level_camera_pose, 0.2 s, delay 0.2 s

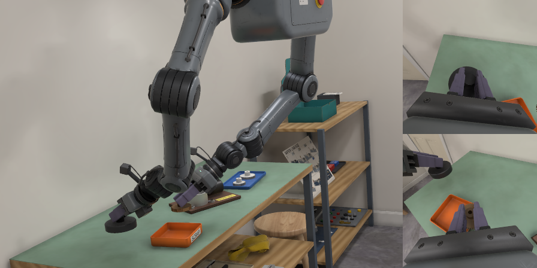R -117 514 1715, -80 56 -22, -27 0 96, 21. L -284 494 1570, -68 53 51, 60 0 80, 26. Base. Camera 614, -2 18 98, 100 10 0
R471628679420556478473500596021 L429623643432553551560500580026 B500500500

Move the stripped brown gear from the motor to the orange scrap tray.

R468638662425557467460500591000 L429623643432553551560500580000
